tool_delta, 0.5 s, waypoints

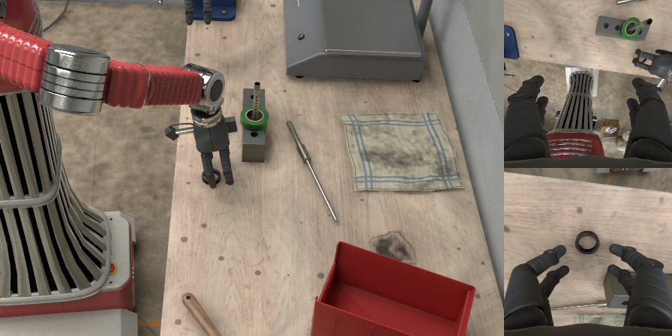R -11 1212 1116, 17 99 2, -12 0 99, 64, tips 18 -40 146, 18 40 147, -18 40 146, -18 -40 147. L -71 952 1358, 0 100 0, 12 0 -99, 126, tips 18 74 147, 18 -74 147, -18 -74 147, -18 74 147. Camera 1246, 4 73 68, 100 -5 0

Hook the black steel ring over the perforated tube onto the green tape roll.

R503500516500500500475t500514500i500486500m500486500r500514500 L500500500
